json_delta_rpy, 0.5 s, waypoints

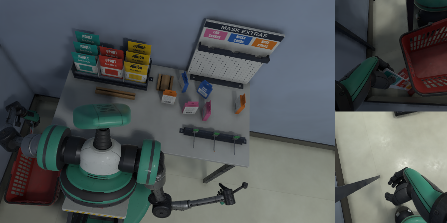R 145 -636 549, 62 24 -75, -51 -61 -61, 24, tips 15 27 124, 20 67 126, 4 66 126, -13 67 122, -27 69 109. L 400 560 320, -24 27 -93, -33 88 34, 0, tips 15 -40 124, 21 -54 125, 5 -52 125, -13 -49 121, -28 -52 110. Base. Camera -126 -170 2043, 41 -7 -91, 12 -98 13

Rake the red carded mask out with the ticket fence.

{"right": {"position": {"x": 0.0, "y": -0.1, "z": -0.2}, "rotation": {"roll": 0.2, "pitch": -0.4, "yaw": 0.0}, "grip": 0.26, "middle": {"middle_x": 0.0, "middle_y": -0.1, "middle_z": 0.0}, "ring": {"ring_x": -0.2, "ring_y": -0.2, "ring_z": 0.2}, "little": {"little_x": -0.1, "little_y": 0.1, "little_z": 0.0}}, "left": {"position": {"x": 0.0, "y": 2.6, "z": -6.2}, "rotation": {"roll": 1.4, "pitch": 1.1, "yaw": 0.1}, "thumb": {"thumb_x": -3.1, "thumb_y": -29.1, "thumb_z": -14.9}, "index": {"index_x": -2.1, "index_y": 19.1, "index_z": -9.1}, "middle": {"middle_x": 0.2, "middle_y": 6.6, "middle_z": -3.5}, "ring": {"ring_x": 1.3, "ring_y": 6.2, "ring_z": -3.3}, "little": {"little_x": 0.0, "little_y": 0.1, "little_z": 0.0}}}
